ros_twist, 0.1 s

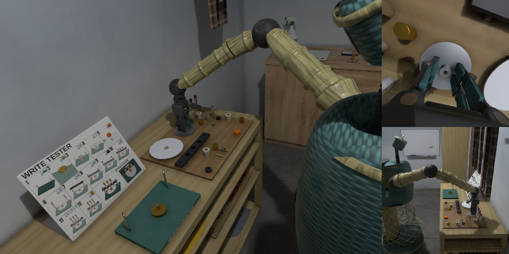R 870 -377 41, 0 0 -100, -1 100 0, 38. Base. Camera 105 595 794, 51 -68 -53, -84 -52 -13

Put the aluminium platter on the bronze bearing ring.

twist: {linear: {x: 0.002, y: -0.004, z: 0.006}, angular: {x: 0.00, y: 0.00, z: 0.00}}
gripper: {position: 0.000}
cmd_vel: {linear: {x: 0.000, y: 0.000}, angular: {z: 0.00}}
